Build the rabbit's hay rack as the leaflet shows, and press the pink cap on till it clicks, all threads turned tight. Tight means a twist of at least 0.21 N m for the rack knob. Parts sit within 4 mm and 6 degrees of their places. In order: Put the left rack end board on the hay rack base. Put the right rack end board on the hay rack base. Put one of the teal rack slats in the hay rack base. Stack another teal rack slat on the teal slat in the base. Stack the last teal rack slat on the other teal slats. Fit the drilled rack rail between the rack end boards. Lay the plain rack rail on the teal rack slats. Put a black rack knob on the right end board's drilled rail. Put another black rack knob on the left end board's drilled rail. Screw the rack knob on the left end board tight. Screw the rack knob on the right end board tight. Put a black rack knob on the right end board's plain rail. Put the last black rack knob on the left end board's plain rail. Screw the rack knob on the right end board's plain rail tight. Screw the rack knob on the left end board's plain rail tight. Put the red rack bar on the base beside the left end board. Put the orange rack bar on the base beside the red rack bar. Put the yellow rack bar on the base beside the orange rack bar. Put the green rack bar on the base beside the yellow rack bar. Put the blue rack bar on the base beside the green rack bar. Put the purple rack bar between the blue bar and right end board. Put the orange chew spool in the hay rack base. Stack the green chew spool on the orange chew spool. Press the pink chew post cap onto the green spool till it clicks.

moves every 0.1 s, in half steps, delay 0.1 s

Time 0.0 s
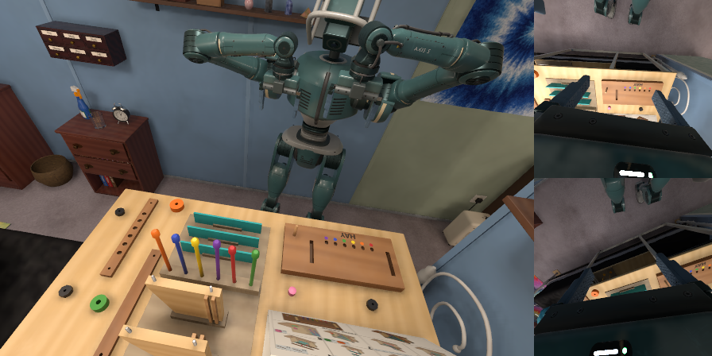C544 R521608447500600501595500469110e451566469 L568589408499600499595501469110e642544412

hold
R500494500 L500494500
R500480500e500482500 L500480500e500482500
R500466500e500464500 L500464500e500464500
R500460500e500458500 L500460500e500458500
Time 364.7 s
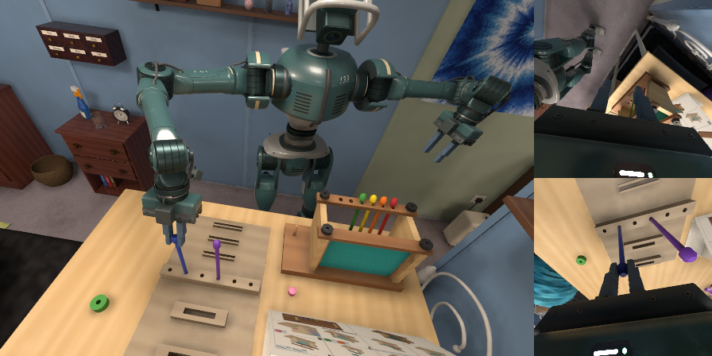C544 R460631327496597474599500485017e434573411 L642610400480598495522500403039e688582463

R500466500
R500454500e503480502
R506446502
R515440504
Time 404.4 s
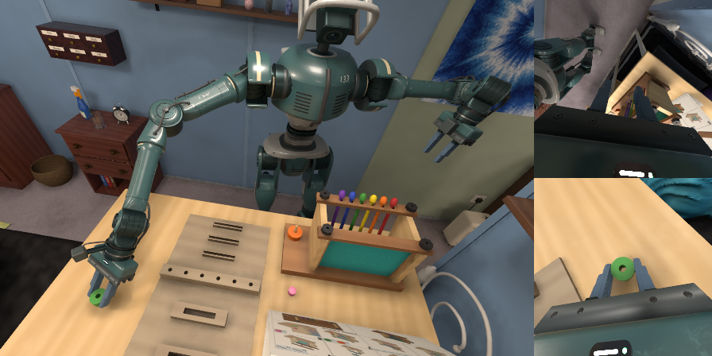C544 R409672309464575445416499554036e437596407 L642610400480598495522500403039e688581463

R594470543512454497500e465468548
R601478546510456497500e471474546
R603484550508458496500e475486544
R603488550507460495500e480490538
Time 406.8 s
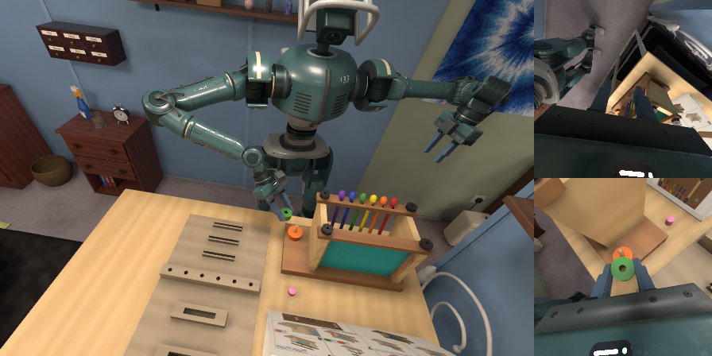C544 R532655370554573458439500421036e433593412 L642610400480598495522500403039e688582463

hold
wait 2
R508500493
R518502486
R527502478
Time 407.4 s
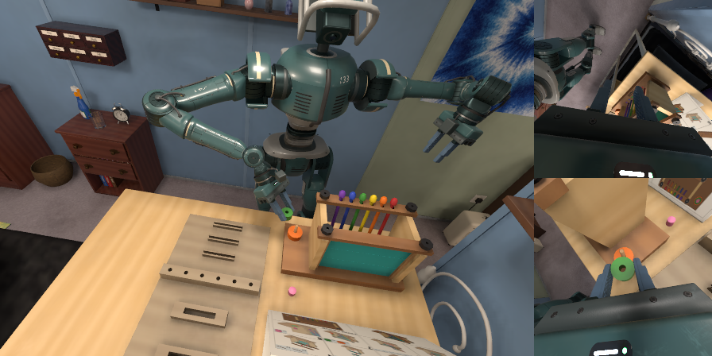C544 R533655370555572458439500421036e434593412 L642610400480598495522500403039e688582463

R533502475
R531502476
R526506480
R514510488
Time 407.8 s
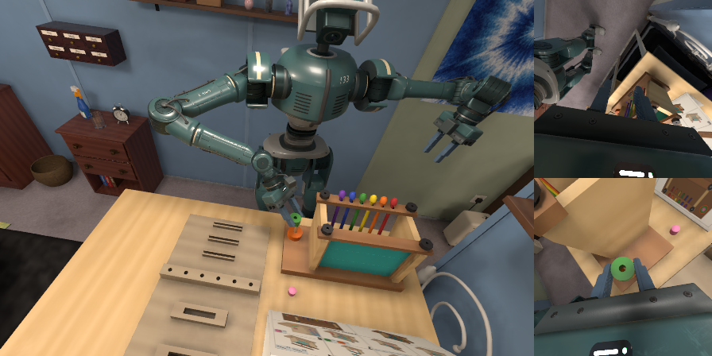C544 R539656365555573458439500421036e439594404 L642610400480598495522500403039e688582463

R505514497500500500500
R503516500
R500514500
R497510500e502494497
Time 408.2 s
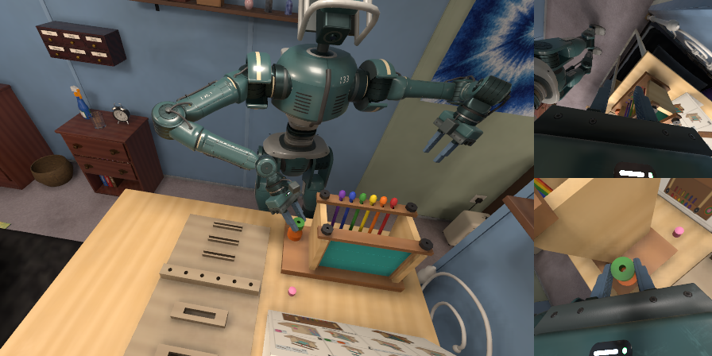C544 R542659363555573458439500421036e442596402 L642610400480598495522500403039e688582463

Re502494497
R497510500503500502500
hold
hold
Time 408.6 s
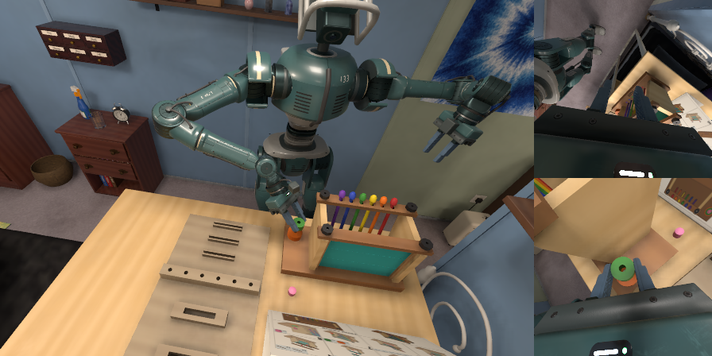C544 R542659363555572458440500420036e442595402 L642610400480598495522500403039e688581463

R497508498
R497504498
R498504496
hold
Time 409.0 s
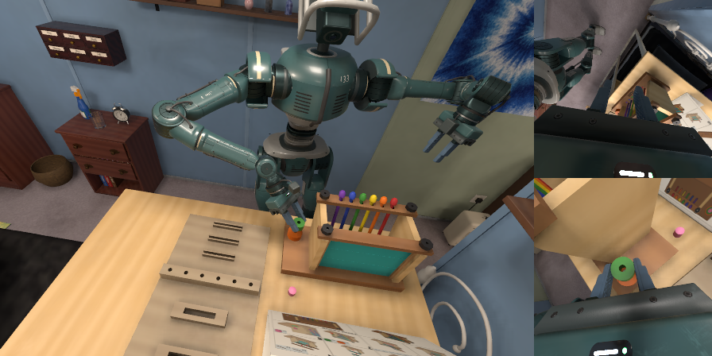C544 R542659363555573459440500420036e442595402 L642610400480598495522500403039e688581463

R500504497
R503504500
R503504502
R501504506500500500500
R498504506
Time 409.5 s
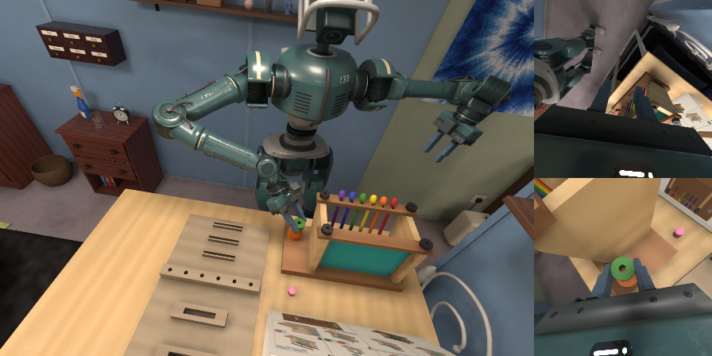C544 R542659363554573458439500421036e442595401 L642610400480598495522500403039e688581463

R495504506
R493506502
R493506499
R495510496
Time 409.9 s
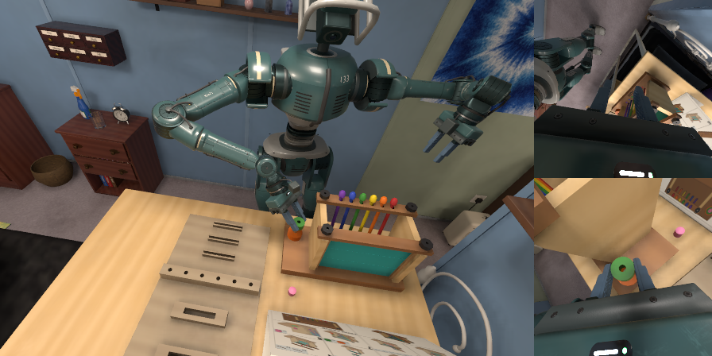C544 R542659364555572458440500420036e442596402 L642610400480598495522500403039e688581463

R498512496
hold
hold
R500504497
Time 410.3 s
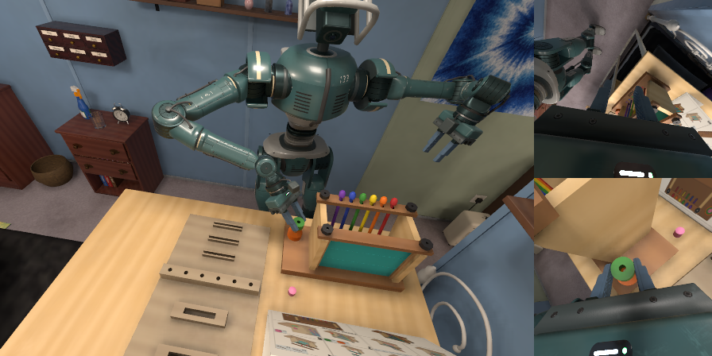C544 R541659364555572458440500420036e442596402 L642609400480598495522500403039e688581463

R497496498
R494486501
R488480509
R483486515
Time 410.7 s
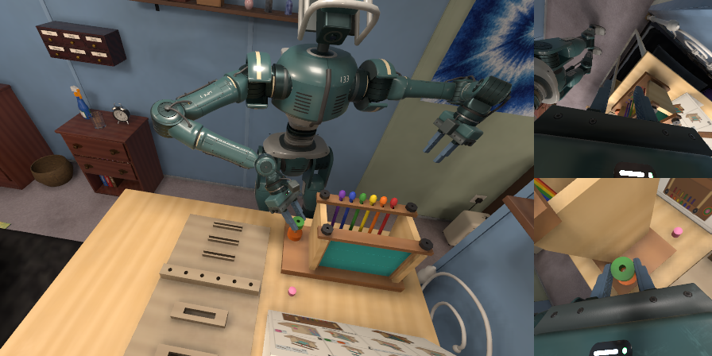C544 R541657363554573458439500421036e441595403 L642610400480598496522500403039e688582463

R478496518
R475500519
R475500519
R479500517
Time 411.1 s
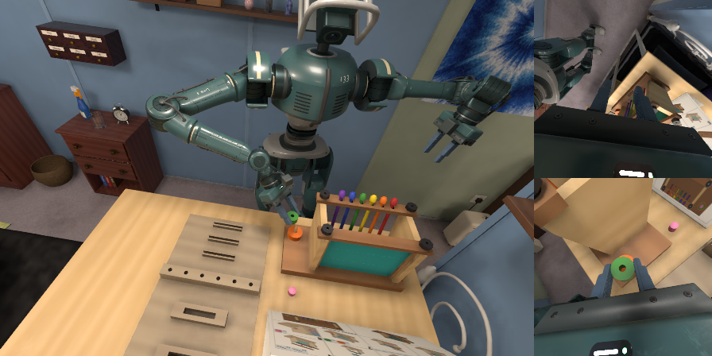C544 R536656368554573458439500421036e437593407 L642610400480598495522500403039e688581463

R483500512
R491500508
hold
hold
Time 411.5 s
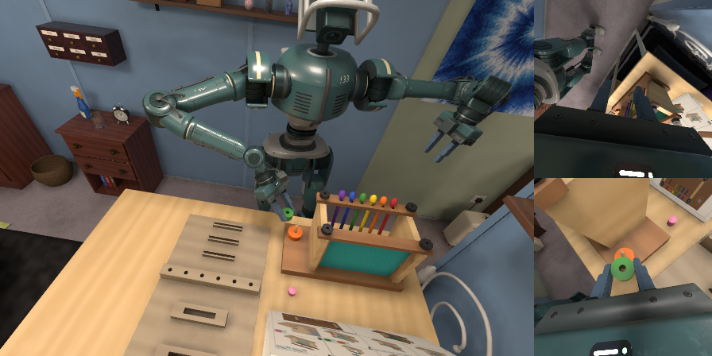C544 R533656370555573458439500420036e434593412 L642610400480598495522500403039e688581463

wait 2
R506500492
R517502485
R524504479
R529504477e526500467
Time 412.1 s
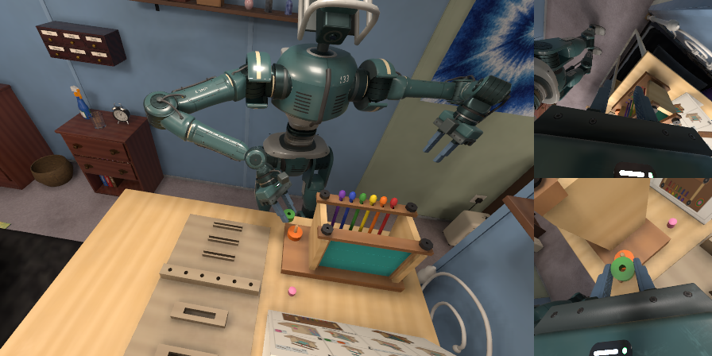C544 R534656368554573458439500420036e435593409 L642610400480598495522500403039e688581463

R526504480
R521506483
R512512491498502499500
R502516497
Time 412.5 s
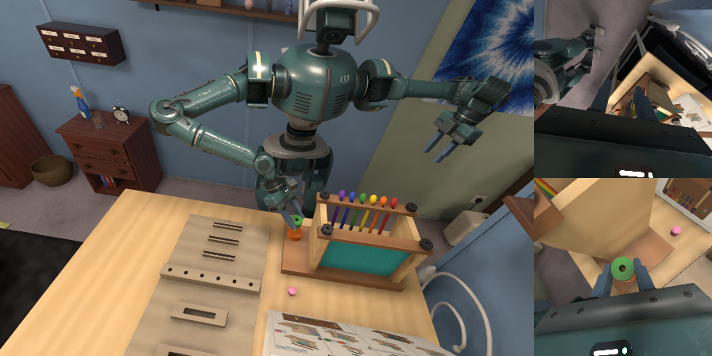C544 R540657364554573459439500420036e441594403 L642610400480598495522500403039e688581463

R500516500500500500500
R500512500
R498510499
R498504499
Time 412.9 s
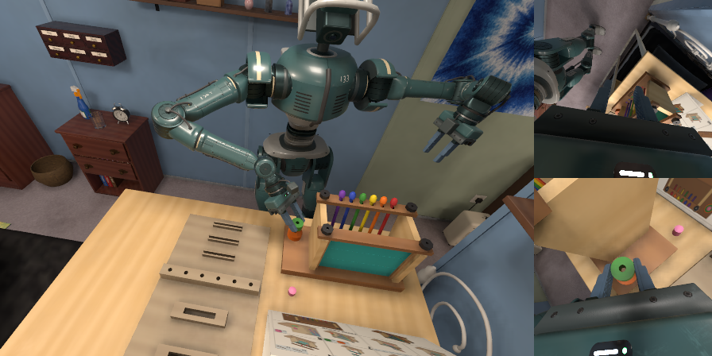C544 R541660363555572458439500421036e441596403 L642610400480598495522500403039e688581463

hold
hold
R499510502
R499520502
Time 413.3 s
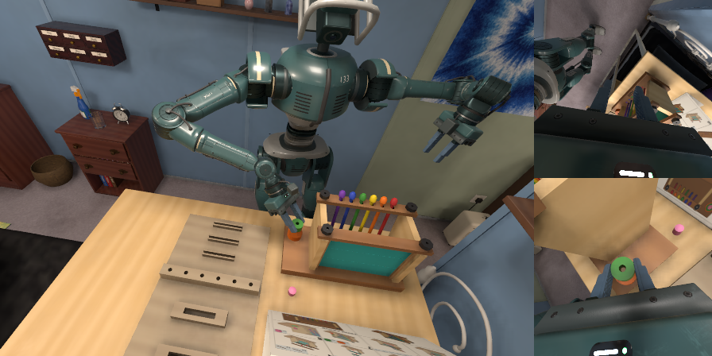C544 R541660363554572458439500421036e441597403 L642610400480598495522500403039e688581463

R499524502
R498524499502500501500
R498522499
R500516500
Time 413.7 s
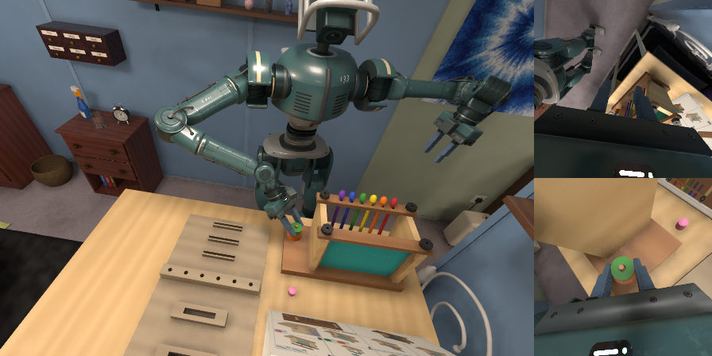C544 R541666363554573458439500421036e442600403 L642610400480598495522500403039e688581463

hold
hold
hold
R499504502500500500512
hold
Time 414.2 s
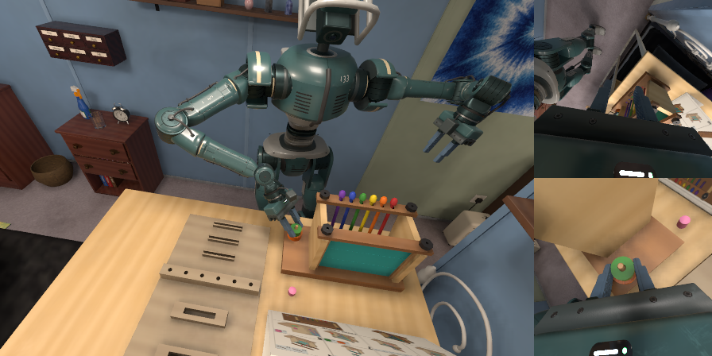C544 R541667363554573458439500421036e442601403 L642610400480598495522500403039e688581463

hold
hold
R502498501
R502488501e502486494
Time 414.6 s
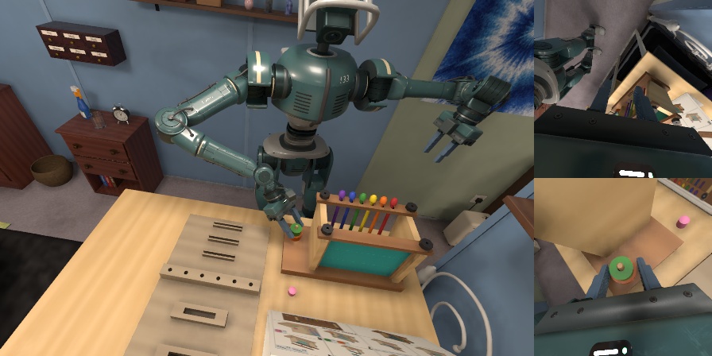C544 R540667363554573458439500421048e442601403 L642610400480598495522500403039e688581463

R501472498500500503500
R498456499502502504500
R495452491504504508500
R489456479509506515500
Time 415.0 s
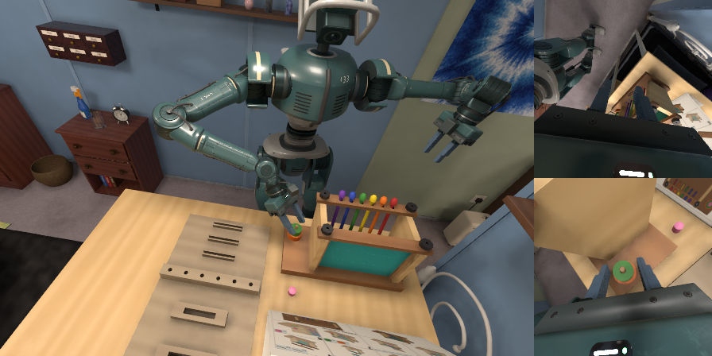C544 R540660363552574458438500422048e442596402 L642610400480598495522500403039e688582463

R484466459512506517500
R480474441515506520500e529448469
R480490428517504521500
R483502418517500521500
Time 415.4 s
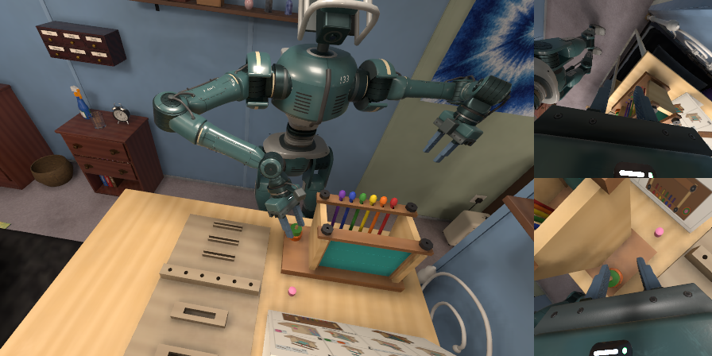C544 R537654355541583463435498424048e446586397 L642610400480598495522500403039e688582463

R487516413516498518500
R491524411516496515500
R493530418513496513500
R495530425508496509500
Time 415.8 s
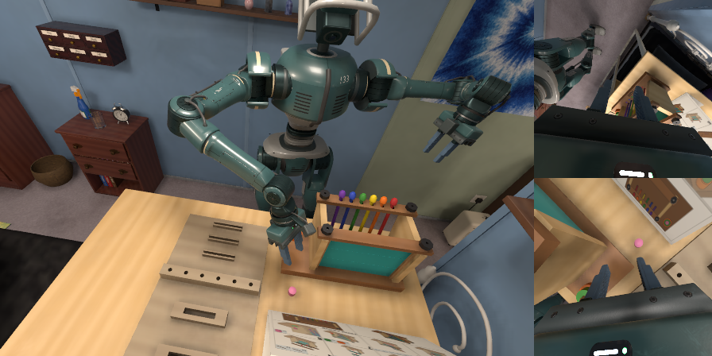C544 R534657333528593476437499423048e458584389 L642610400480598495522500403039e688582463

R496526441505496507500
R497516462503498505500
R498508480
R498504493
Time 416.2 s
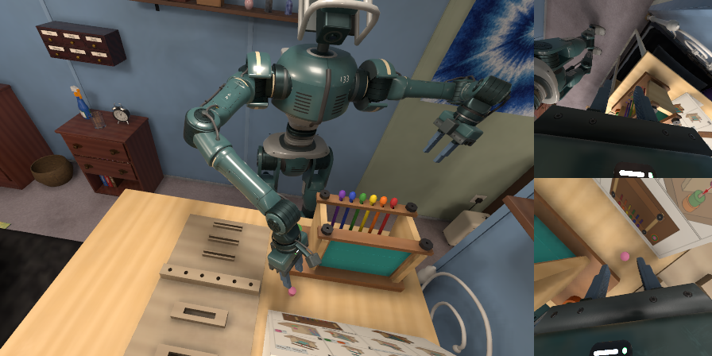C544 R533662322525595481439500421048e468588384 L642610400480598495522500403039e688582463

hold
R500500500
hold
hold
R501512498500500500496
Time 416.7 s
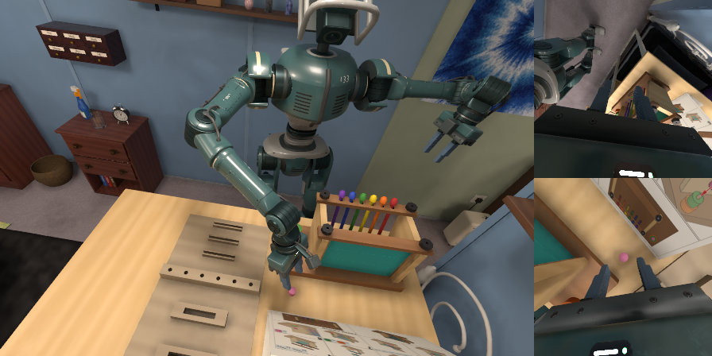C544 R533662322524595481438500421048e469589384 L642610400480598495522500403039e688582463

R502526497
R505544497
R508556496
R508558496
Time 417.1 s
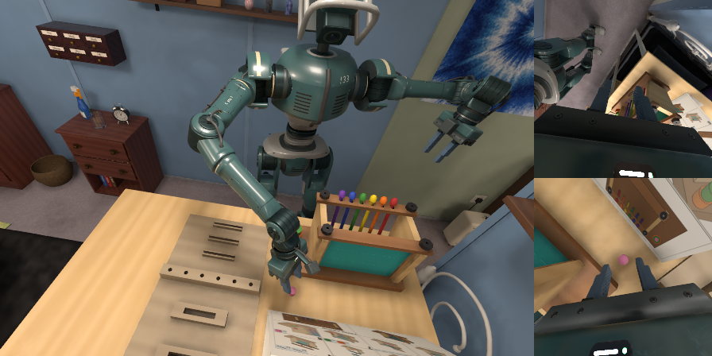C544 R534669322524595481439500421044e471592383 L642610400480598495522500403039e688582463

R508548493
R505536494500500500500
R505524497
R503512500
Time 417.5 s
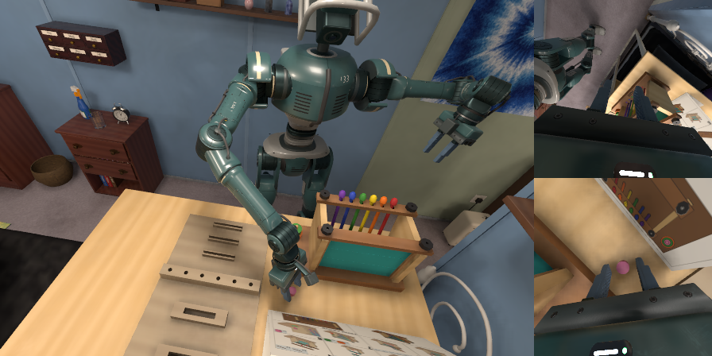C544 R535679320524595481439500421044e475598382 L642610400480598495522500403039e688582463

hold
hold
R500500500500500500460
R498500499500500500460
R498500499500500500460
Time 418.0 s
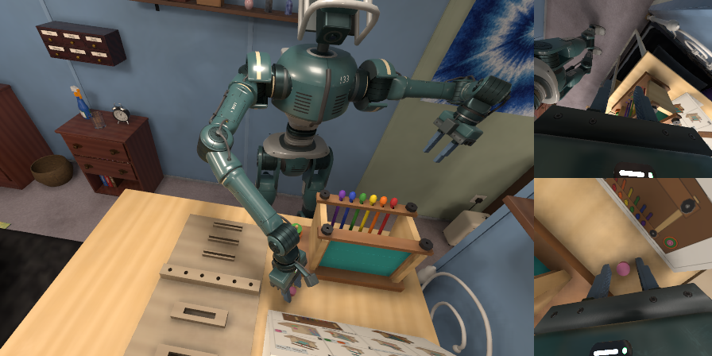C544 R536680320524595481439500421039e476599382 L642610400480598495522500403039e688582463

R500500500500500500466
hold
hold
R500494500
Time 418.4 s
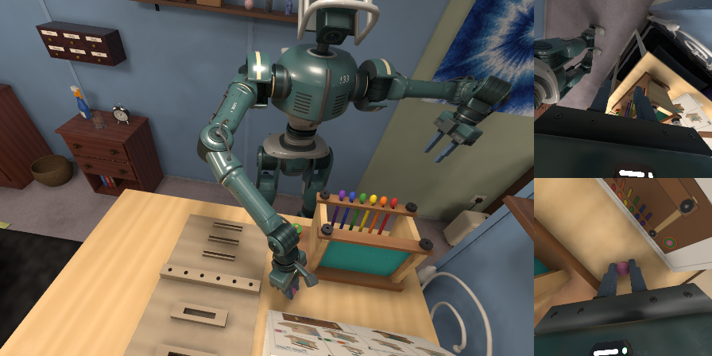C544 R536680320524595481439500421021e476599382 L642610400480598495522500403039e688582463

R500482500
R499466504500496500500
R500452513502488501500
R498446532502478501500e471462505
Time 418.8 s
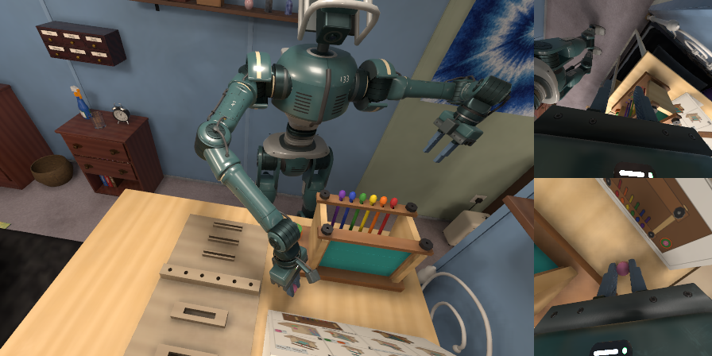C544 R536675321525595482441500420021e474597382 L642610400480598495522500403039e688582463

R498442554502470501500
R496444576503466500500
R498450590503466500500
R499458596500468500500
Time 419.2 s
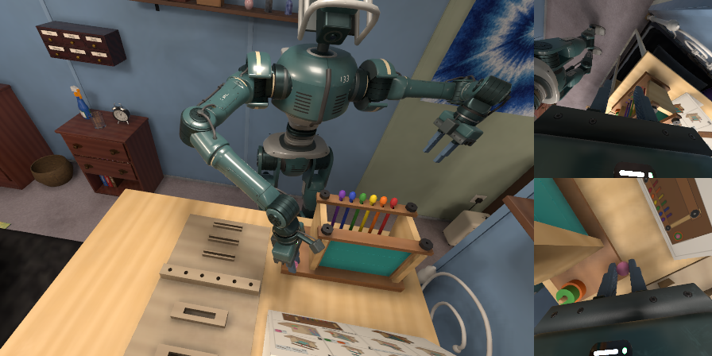C544 R535662334528595488460500408021e465589385 L642610400480598495522500403039e688581463

R501468600500470500500
R502478598501474498500
R502486591501478498500e468486521
R503494571501484498500
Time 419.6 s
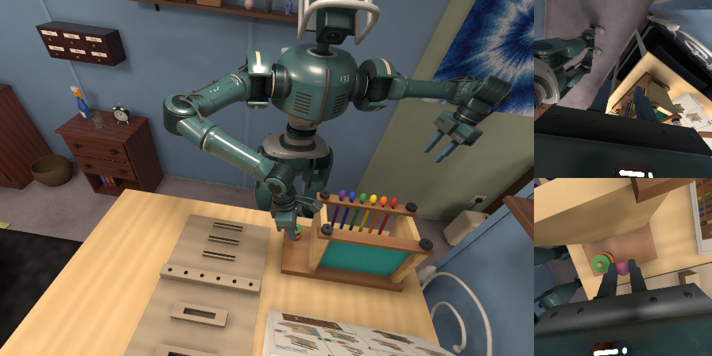C544 R535655356530595494481500402021e454584391 L642610400480598495522500403039e688581463

R503500548
R502504527502496501500
R500502510
hold
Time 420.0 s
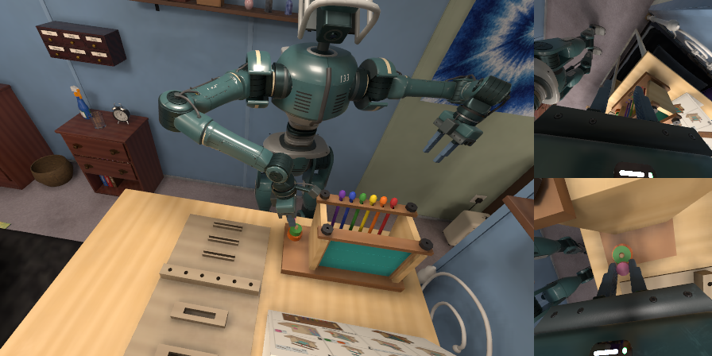C544 R535655365531595496487500401021e451583393 L642610400480598495522500403039e688581464

hold
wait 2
R510502497
R519504495
R524506496
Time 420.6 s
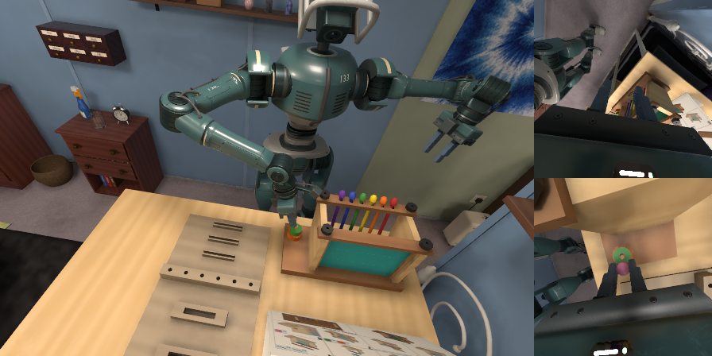C544 R537655365530595497487501401021e452583393 L642610400480598495522500403039e688581464

R521510496501500498500
R512514497
R504516498
R500514500
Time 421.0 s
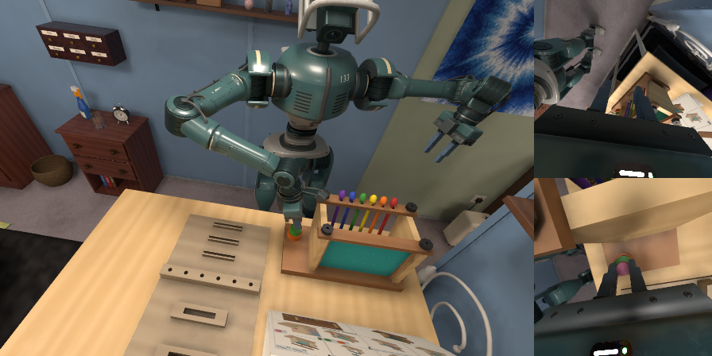C544 R540658364531595497487501401021e455585390 L642610400480598495522500403039e688581464

R500512500
hold
R500506500
hold
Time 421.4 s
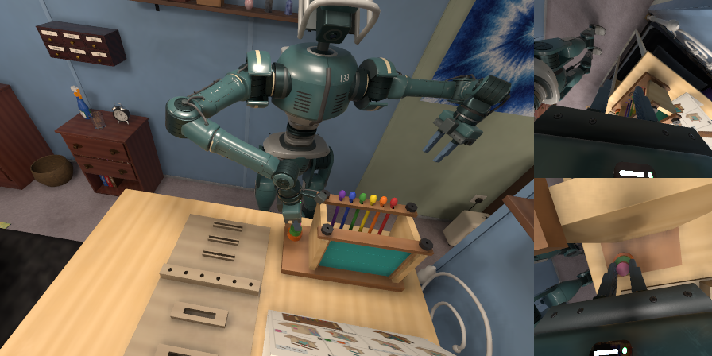C544 R540659364531595497487501401021e456586390 L642609400480598495522500403039e688581464

hold
hold
hold
R501502498
R501506498
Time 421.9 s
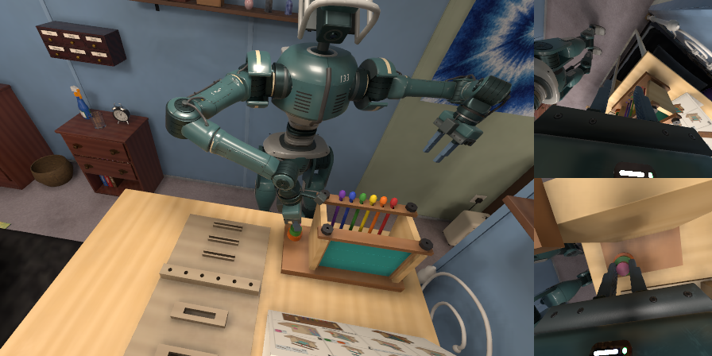C544 R540660364531595497487501401021e456586390 L642610400480598495522500403039e688581464

R501510498
R500512497
R500512497
R500516497
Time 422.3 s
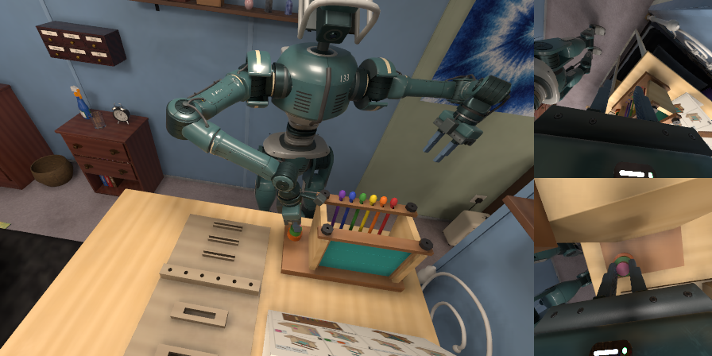C544 R540661364531595497487501401021e456587390 L642609400480598495522500403039e688581464

R500518497
R500520497
hold
hold
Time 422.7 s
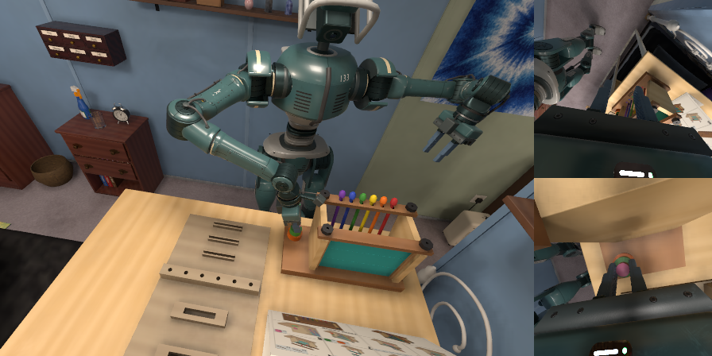C544 R541662364532595497487501401021e456587390 L642610400480598495522500403039e688581464

hold
R500518497
R500522497
R500524497
R498526499
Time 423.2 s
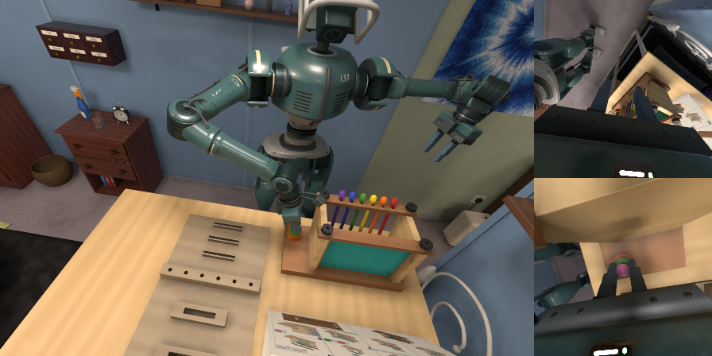C544 R541663364532595497487501401021e456588390 L642609400480598495522500403039e688581464

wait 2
R498520499
R498516499
R498510499
R498504499
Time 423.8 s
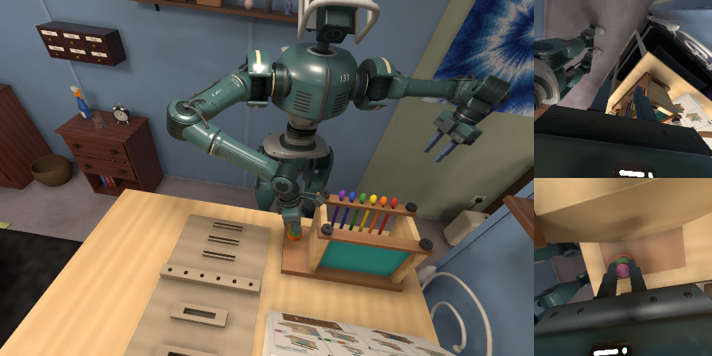C544 R541663364532595497487501401021e456588390 L642610400480598495522500403039e688581464

R500500497
R500496497
hold
hold
R500498497
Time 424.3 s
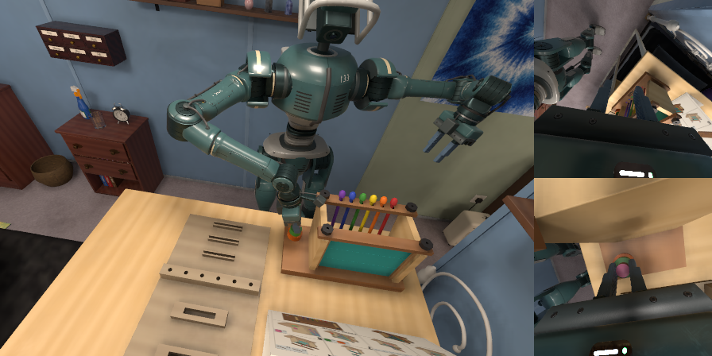C544 R541663364531595497487501401021e456588390 L642610400480598495522500403039e688581463

R500500497
hold
hold
R498500499500500500513
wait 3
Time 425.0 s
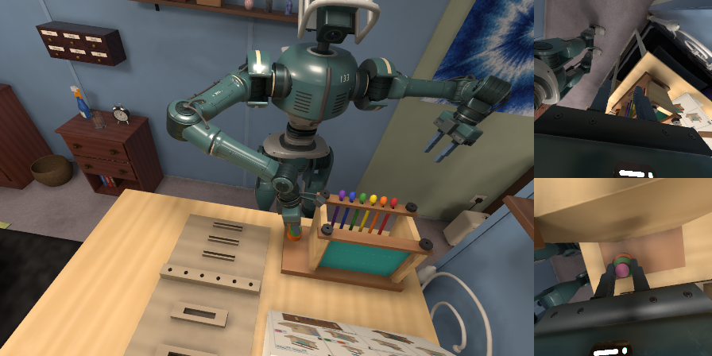C544 R540663364531595497487501401031e456588390 L642610400480598495522500403039e688581464

R500494500
R500482500e501484498
R502462501
R501442506
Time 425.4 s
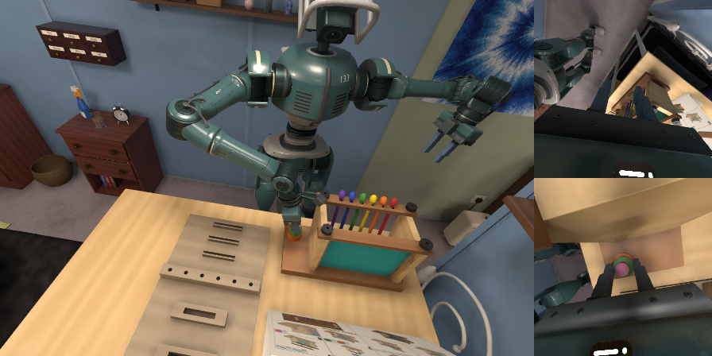C544 R540661364531595497487501401034e456586390 L642610400480598495522500403039e688581463

R498426516
R497414530
R497406543
R495406552
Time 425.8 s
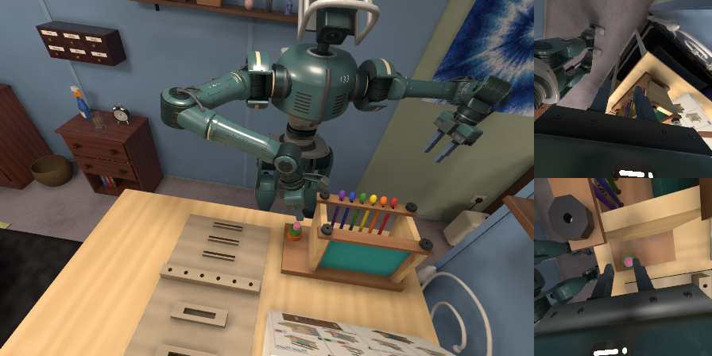C544 R540648367531595497487501401034e453579392 L642609400480598495522500403039e688581463

R495410555e483454522
R494412556e484454523
R495414555e488460521
R495420552e491462521
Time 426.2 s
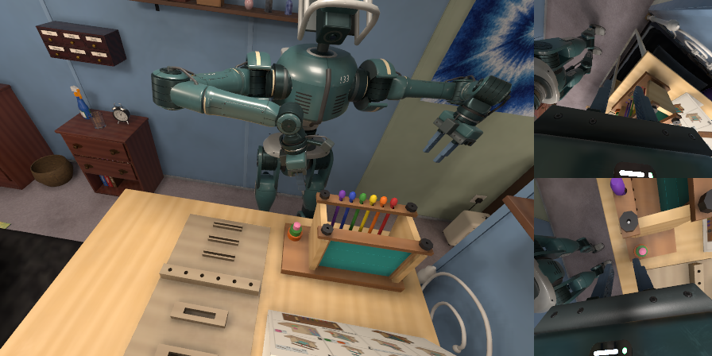C544 R539624380531595496487501401034e448569397 L642610400480598495522500403039e688581463

R498436542
R499458527
R499478514
R499492504
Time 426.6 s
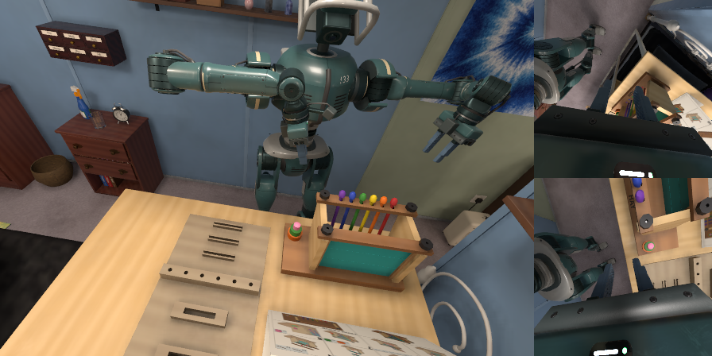C544 R538610389531595496487501401034e447562401 L642610400480598495522500403039e688582463

hold
hold
hold
hold
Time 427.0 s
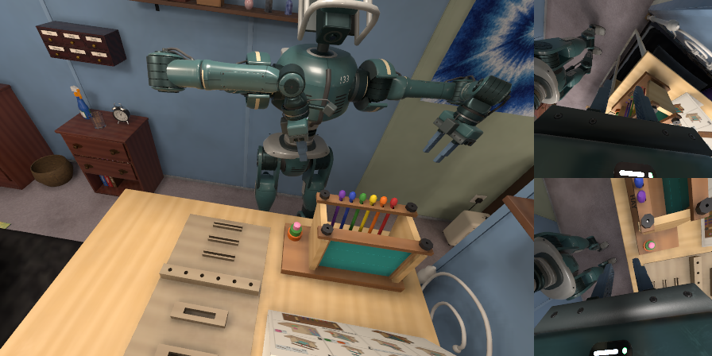C544 R538609389531595497487501401034e447562401 L642610400480598495522500403039e688582463

hold
hold
hold
hold
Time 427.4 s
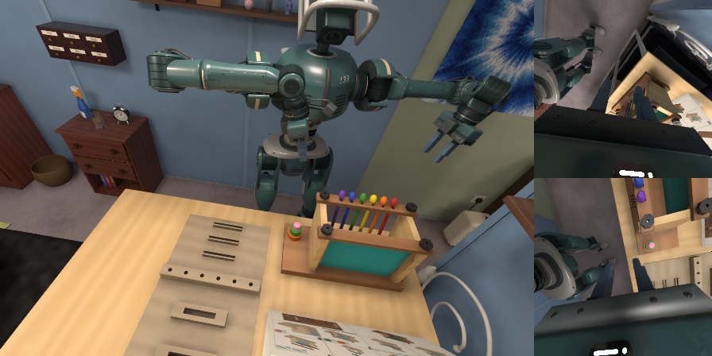C544 R538609389531595497487501401034e447562401 L642610400480598495522500403039e688582463

hold
